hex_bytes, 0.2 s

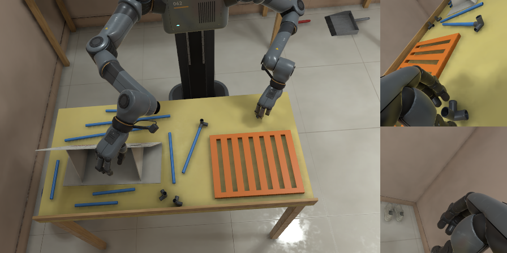R -299 920 401, -18 96 -20, -59 -27 -76, 29, tips 17 24 123, 26 70 125, 6 69 124, -13 40 67. L 251 1230 791, 0 100 0, 57 0 82, 35, tips 17 -21 124, 26 -72 125, 6 -73 125, -13 -40 67. Base. Camera 2051, -5 86 50, 100 6 0

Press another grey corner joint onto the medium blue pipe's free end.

800800800800800800B338008008008008008008008008008008008008007FF84E800800800A4D800800800800800800800800800800800800800800800
